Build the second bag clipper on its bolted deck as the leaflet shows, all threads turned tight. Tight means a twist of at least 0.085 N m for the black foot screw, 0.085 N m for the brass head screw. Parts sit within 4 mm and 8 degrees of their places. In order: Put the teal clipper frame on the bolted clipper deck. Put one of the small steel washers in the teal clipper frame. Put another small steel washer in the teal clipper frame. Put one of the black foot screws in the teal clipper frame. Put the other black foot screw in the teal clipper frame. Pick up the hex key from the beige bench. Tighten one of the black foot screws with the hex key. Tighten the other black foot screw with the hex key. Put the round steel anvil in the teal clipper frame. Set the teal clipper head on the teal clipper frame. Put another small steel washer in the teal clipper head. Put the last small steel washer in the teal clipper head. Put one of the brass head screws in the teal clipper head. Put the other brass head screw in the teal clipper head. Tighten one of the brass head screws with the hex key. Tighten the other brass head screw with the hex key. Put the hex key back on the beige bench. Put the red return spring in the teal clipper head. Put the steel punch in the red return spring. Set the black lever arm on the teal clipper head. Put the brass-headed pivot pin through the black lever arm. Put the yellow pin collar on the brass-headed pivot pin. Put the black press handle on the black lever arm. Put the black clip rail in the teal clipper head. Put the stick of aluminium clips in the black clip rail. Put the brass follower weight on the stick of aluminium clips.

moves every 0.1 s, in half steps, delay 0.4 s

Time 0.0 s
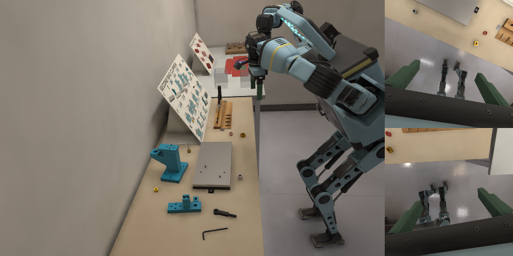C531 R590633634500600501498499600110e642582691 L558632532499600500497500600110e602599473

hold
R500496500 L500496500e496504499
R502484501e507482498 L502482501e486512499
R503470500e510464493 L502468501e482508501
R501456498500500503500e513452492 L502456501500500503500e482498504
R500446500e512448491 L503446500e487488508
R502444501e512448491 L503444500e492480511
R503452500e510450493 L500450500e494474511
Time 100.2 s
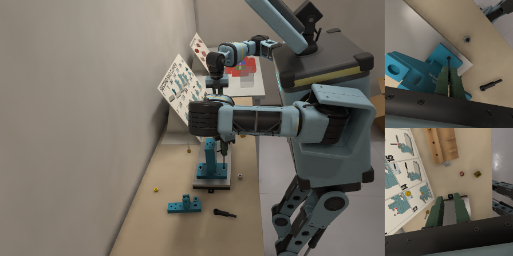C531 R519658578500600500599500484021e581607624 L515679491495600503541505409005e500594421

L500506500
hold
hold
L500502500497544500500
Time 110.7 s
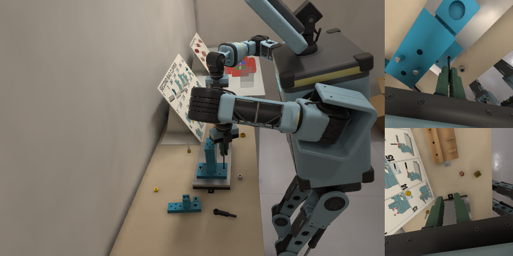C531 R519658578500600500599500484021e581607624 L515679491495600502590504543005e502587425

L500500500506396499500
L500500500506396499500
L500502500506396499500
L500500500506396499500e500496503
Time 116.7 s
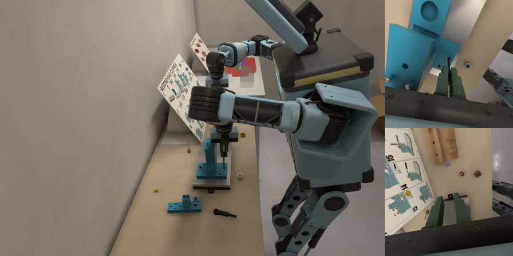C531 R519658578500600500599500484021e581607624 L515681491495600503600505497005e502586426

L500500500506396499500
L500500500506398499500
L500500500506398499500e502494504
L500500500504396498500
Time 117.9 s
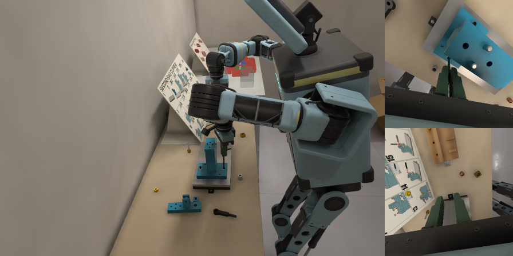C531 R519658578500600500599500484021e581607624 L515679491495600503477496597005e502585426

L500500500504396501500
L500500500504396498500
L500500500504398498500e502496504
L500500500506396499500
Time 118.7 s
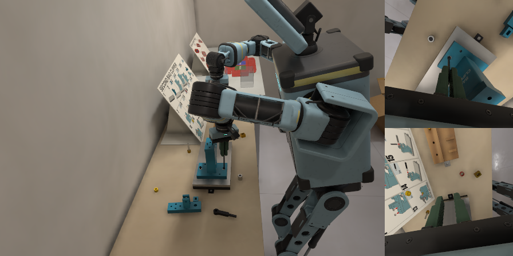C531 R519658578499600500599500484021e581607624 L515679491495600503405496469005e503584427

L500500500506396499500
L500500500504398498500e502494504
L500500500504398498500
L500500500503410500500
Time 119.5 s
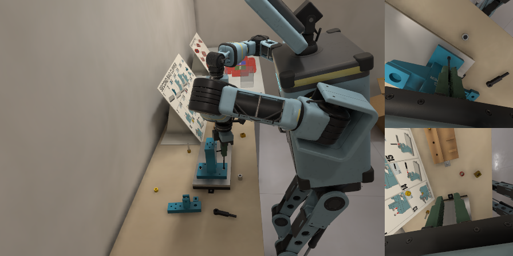C531 R519658578500600500599500484021e581607624 L515679492495600503527504404005e503582428

L500508500
hold
hold
L500502500497544500500
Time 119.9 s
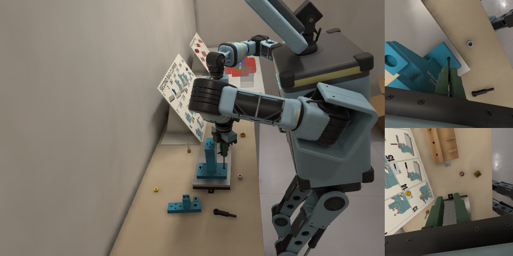C531 R519658578500600500599500484021e581607624 L515680491495600503552505415005e503582428

L500502500496586499500e500500503
L500502500494604501500
L500502500496606502500
L500502500496606502500
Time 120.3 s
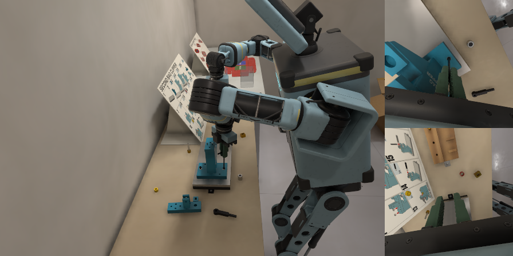C531 R519658578500600500599500484021e581607624 L515681492494600503549505413005e503583428

L500502500496606499500e498502499
L500502500496606499500
L500502500496606502500
L500502500496606502500e500502500
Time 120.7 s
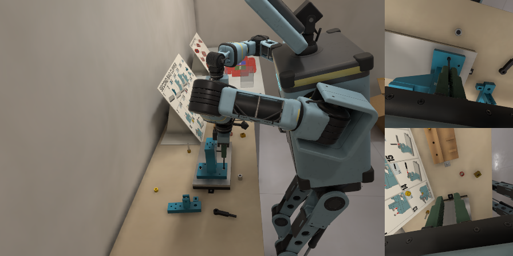C531 R519658578500600500599500484021e581607624 L515681492494600503475501403005e503583428

L500502500494606501500
L500502500494606501500
L500502500497604500500e500502497
L500502500497604500500
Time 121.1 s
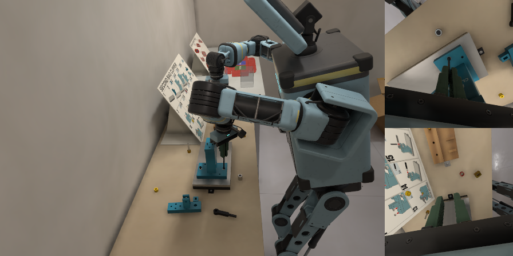C531 R519658578500600500599500484021e581607624 L515681492494600503414497449005e503584428

L500502500494606501500
L500502500494604501500
L500502500494604501500e500500500
L500502500494604501500
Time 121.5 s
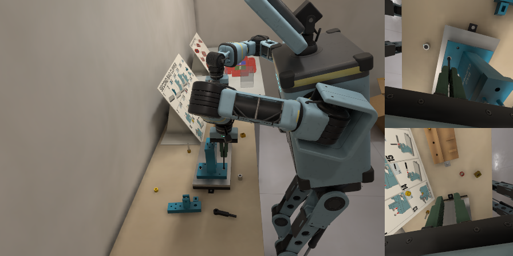C531 R519658578499600500599500484021e581607624 L515681492495600503403494524005e503584428

L500502500494606501500
L500502500496606499500e498502499
L500502500497604500500
L500502500496604502500
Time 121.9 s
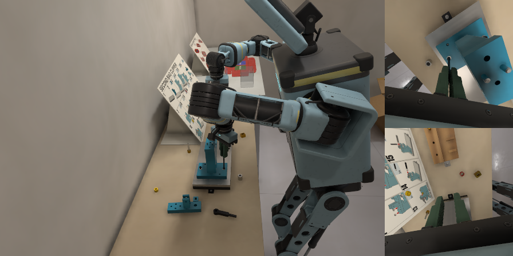C531 R519658578499600500599500484021e581607624 L515681492495600502448495585005e503585427

L500502500496604502500e500500503
L500502500494604501500
L500502500494604501500
L500502500494604501500e502502501
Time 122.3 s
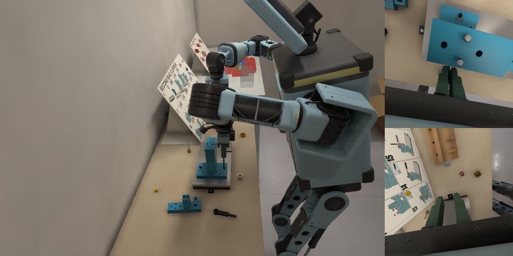C531 R519658578500600500599500484021e581607624 L515681492495600503514498599005e502585427

L500502500496602502500
L500502500496588502500
L500502500497568500500
L500494500497538500500
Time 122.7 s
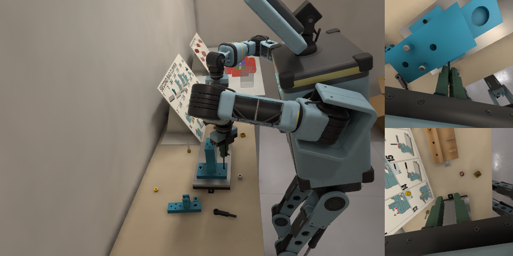C531 R519658578500600500599500484021e581607624 L515681492495600502579503561005e502585427

L502488501500506500500
L502488501503460500500e503486502
L500496500504420498500e503490502
L501500498504400498500
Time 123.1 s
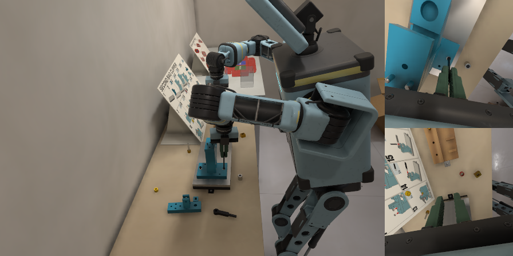C531 R519658578500600500599500484021e581607624 L515681491495600503600505500005e502586427

L498498499506398499500
L500502500504398498500
L500500500504398498500e501496506
L500500500504398498500
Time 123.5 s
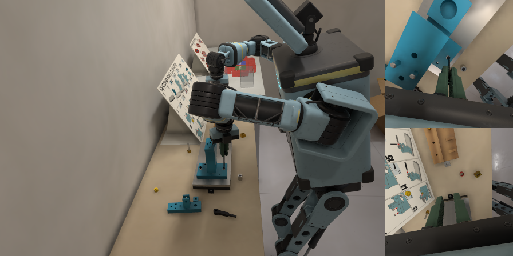C531 R520658578499600500599501484021e581607624 L515679492495600503594504534005e503584427

L500500500506398499500
L500498500504398501500
L500500500503400500500e504492505
L500500500504412498500
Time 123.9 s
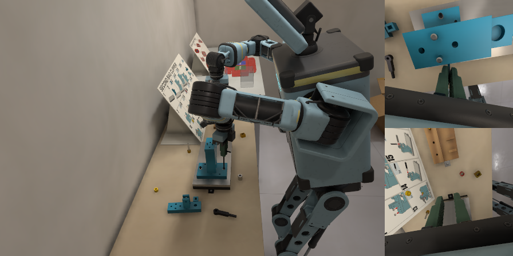C531 R519658578500600500599500484021e581607624 L515679491495600502545500589005e503583427

L499500502506428499500
L500506500503456500500
L500508500
L500508500
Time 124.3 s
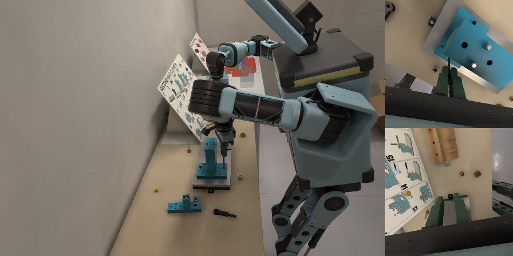C531 R519658578499600500599501484021e581607624 L515679491495600502472497596005e503583428

L500508500
hold
hold
L500502500497544500500
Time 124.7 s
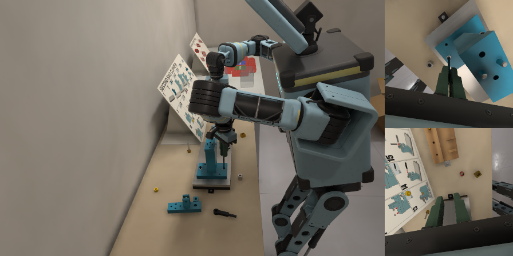C531 R519658578500600500599500484021e581607624 L515680492495600503448495585005e503583428

L500502500494590501500e499500502
L500502500494608501500
L500502500494610501500e500500500
L500502500494610501500
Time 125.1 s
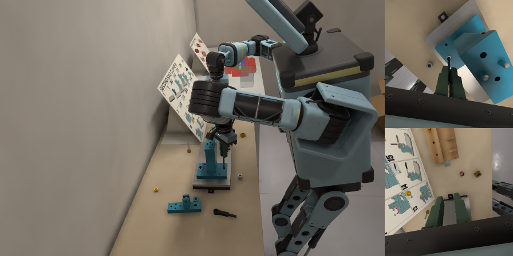C531 R519658578499600500599500484021e581607624 L515681492495600503448495585005e503584428

L500502500497604500500
L500502500497566500500
L500502500500526500500e500496503
hold
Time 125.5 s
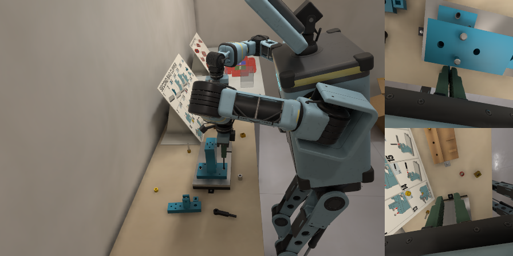C531 R519658578500600500599500484021e581607624 L515681492495600502518499598005e503584428

hold
L502502501503484500500
L502500501503470500500
L503492500501478498500
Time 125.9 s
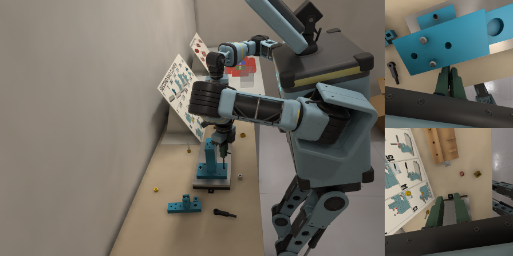C531 R519658578500600500599500484021e581607624 L515681491495600502563502578005e503584428

L503484500500492500500
L503484500500498500500
hold
L500500500
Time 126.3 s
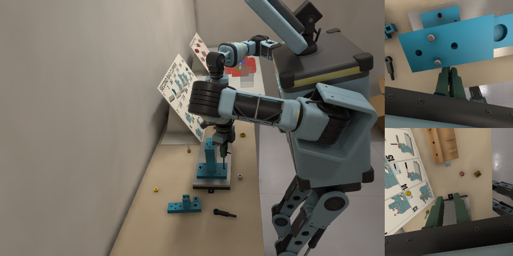C531 R519658578500600500599500484021e581607624 L515681492495600502552501585005e503584428

hold
hold
hold
L499486492500484500500
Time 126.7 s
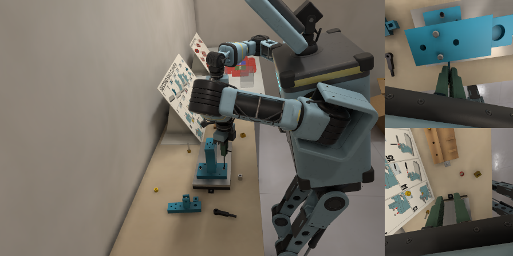C531 R520658578499600500599501484021e581607624 L516679491495600502551501586005e503582427

L498472483501464498500
L496464469504434498500
L493462457502408497500e510464450
L491462453502396497500e513464450
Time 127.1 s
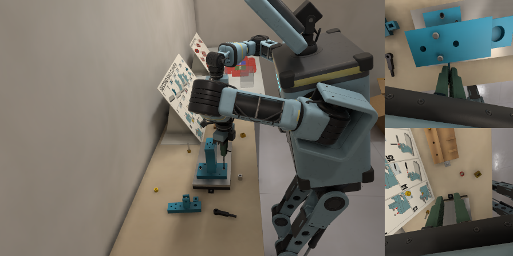C531 R519658578500600500599500484021e581607624 L515679492495600502551501586005e503582427

L488462456502392497500e516464449
L483468462502392497500e515470457
L473472472501394496500e514474465
L465482481501394496500e510482477
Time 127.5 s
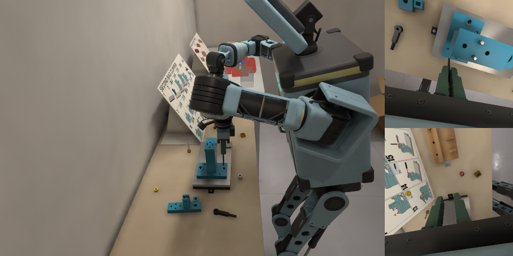C531 R519658578499600500599501484021e581607624 L514670484496600502497497600005e505577419

L456488489500394497500e508484489
L448490498500394497500
L442496506500394497500
L440502510500394497500
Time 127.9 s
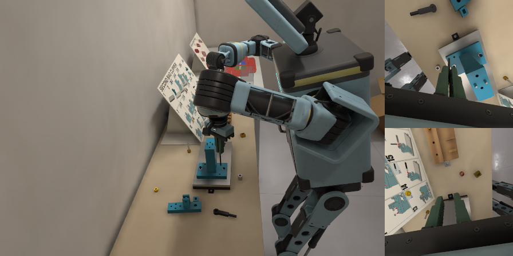C531 R519659578500600500599500484021e581607624 L510664477498600502426497568005e508570410

L440502512498394499500e499496527
L448504518498396499500e492512524
L459508524497394498500
L471516531497394498500
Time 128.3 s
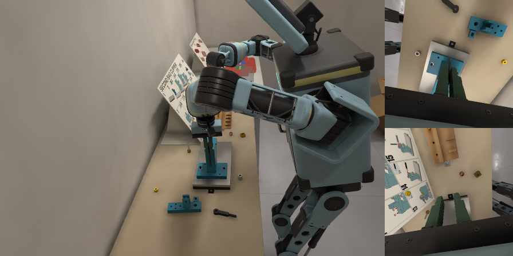C531 R519658578500600500599500484021e581607624 L498663476500600502400500494005e509569409

L483516539496394499500e495510549
L496522548496396499500e494516551
L504526551496400499500e498514556
L506530548496406499500e495524549
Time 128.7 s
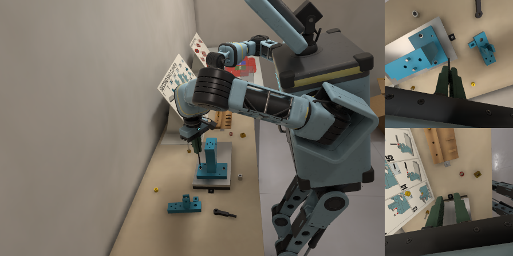C531 R519658578500600500599500484021e581607624 L488664480502600501434503425005e507571415

L506534542496416499500e496528545
L505540526498446499500e493534530
L502538511e488536509
L502526501500496500500e490528497
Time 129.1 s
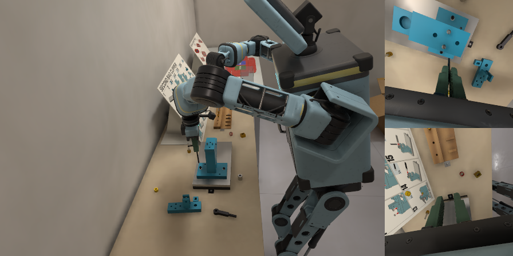C531 R519659578500600500599500484021e581607624 L487668489503600501496501400005e506574426

L500510500
hold
hold
L500504500499502502500
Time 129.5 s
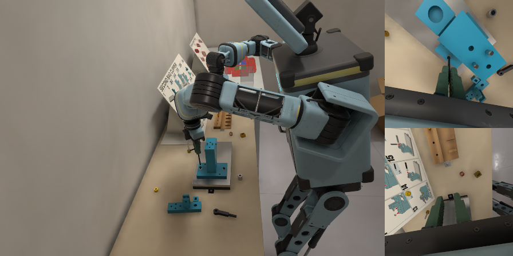C531 R519659578500600500599500484021e581607624 L488677495504600501536499407005e505581433

L500506500499502504500
L501508498
L501508498
L500508500
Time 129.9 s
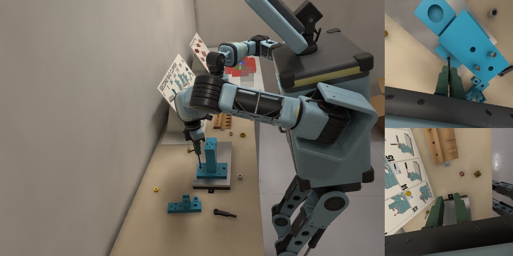C531 R519658578499600500599500484021e581607624 L488678496504600501537499407005e504582432

L500508500
hold
hold
L500504500501542498500
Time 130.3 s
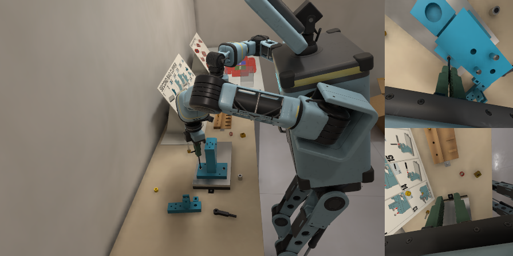C531 R519658578500600500599500484021e581607624 L488679496502600501536500407005e504582433

L500504500504586498500
L500504500506604499500
L500504500506606499500
L500504500506608499500
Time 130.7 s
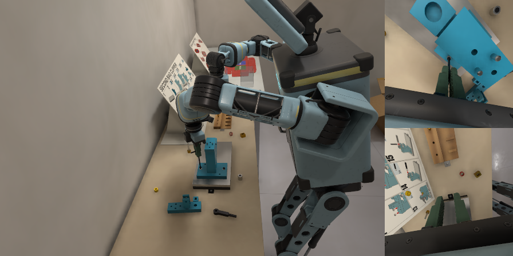C531 R519658578500600500599500484021e581607624 L488680496502600500533500406005e504583433

L500504500506606499500e494520488
L500504500506606499500
L500504500507606498500
L500504500507606498500
